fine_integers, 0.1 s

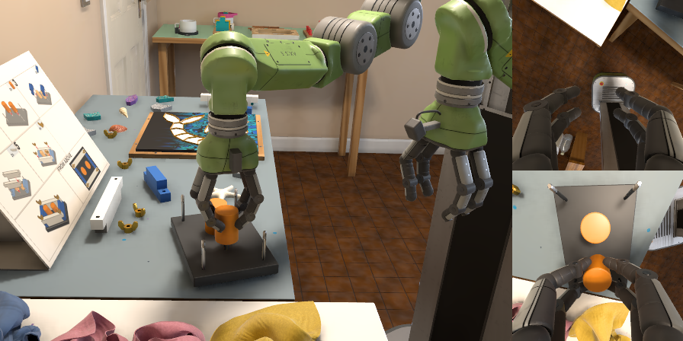R 580 -46 79, 0 0 -100, -97 23 0, 15, tips 19 -16 145, 18 15 145, -18 15 145, -18 -16 145. L 348 174 156, 0 0 -100, 0 -100 0, 51, tips 18 34 147, 18 -34 147, -18 -34 147, -18 34 147. Base. Camera 951 615 500, -49 -77 -40, -85 53 3
57987,-4631,7929,-19516,24617,32,1501,1913,-1572,14535,1842,1529,14515,-1842,1524,14541,-1842,-1592,14547,34765,17369,15618,31411,0,-25,5146,1842,3381,14683,1842,-3366,14673,-1842,-3366,14673,-1842,3366,14673,0,0,0

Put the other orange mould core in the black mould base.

57999,-4603,7390,-19511,24613,32,36,1875,-10,13850,2042,-571,13615,-1642,-677,13540,-1642,708,13447,34755,17368,15616,31417,0,-15,5171,1842,3406,14686,1842,-3384,14712,-1842,-3384,14712,-1842,3385,14711,13,18,1
